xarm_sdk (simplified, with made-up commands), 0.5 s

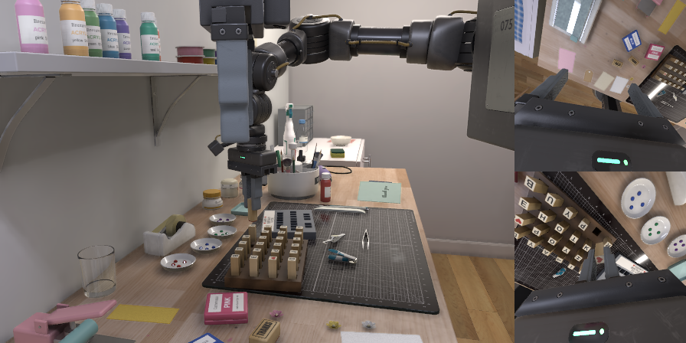R 567 -223 835, 0 0 -100, 69 -73 0, 14. L 559 298 1071, 0 0 -100, 0 -100 0, 110. Base. Camera 537 675 1106, 2 -98 -22, -100 -2 -2
right.set_servo_cartesian([566.7, -223.2, 835.4, 179.9, -0.3, 43.5])
right.set_gripper_position(108)
left.set_servo_cartesian([559.0, 298.3, 1070.7, 179.9, 0.1, 0.0])
left.set_gripper_position(850)
base.move(0.0, 0.0, 0.0)

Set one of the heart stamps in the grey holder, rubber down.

right.set_servo_cartesian([535.6, -276.3, 842.6, 180.2, -0.1, -16.2])
right.set_gripper_position(78)
left.set_servo_cartesian([558.6, 298.2, 1070.9, 180.0, 0.0, 0.0])
